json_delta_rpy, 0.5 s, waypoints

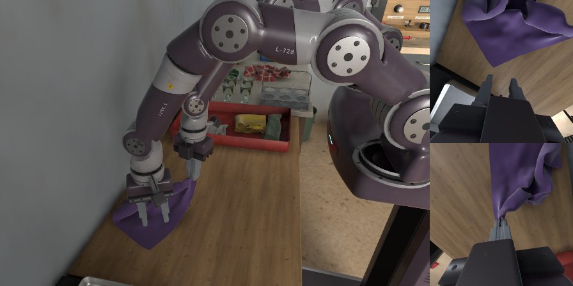R 486 70 889, 4 4 -100, 97 -25 3, 3. L 526 239 885, 1 0 -100, -88 -48 -1, 38. Base. Camera 251 685 1419, 23 -81 -55, -97 -26 -2

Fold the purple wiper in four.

{"right": {"position": {"x": -6.6, "y": -12.7, "z": 7.7}, "rotation": {"roll": -1.3, "pitch": -0.5, "yaw": 14.1}, "grip": 0.00}, "left": {"position": {"x": -0.8, "y": -12.1, "z": -11.5}, "rotation": {"roll": -0.1, "pitch": 0.0, "yaw": 0.0}, "grip": 0.44}, "base": {"forward": 0.1, "left": 0.0, "turn_left": 0.0}}
